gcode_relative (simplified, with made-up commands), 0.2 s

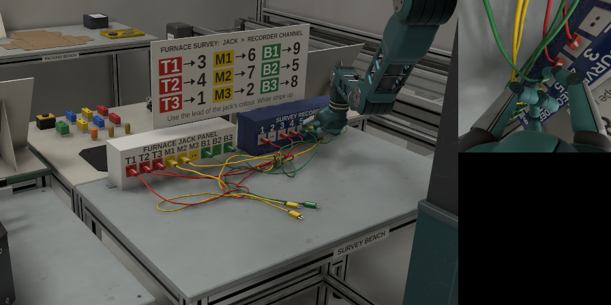R 604 -221 55, 69 1 -72, 72 1 69, 35, tips 0 30 107, 21 12 153, -21 12 153. Base. Camera -703 1016 730, 76 -53 -39, -56 -82 3

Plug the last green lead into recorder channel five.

G91 G1 X0.0 Y0.0 Z0.0 A0.0 B0.0 C0.0 S22.7
M100 (index) -9.0 -5.7 -0.2
M100 (middle) 9.2 -5.4 0.2
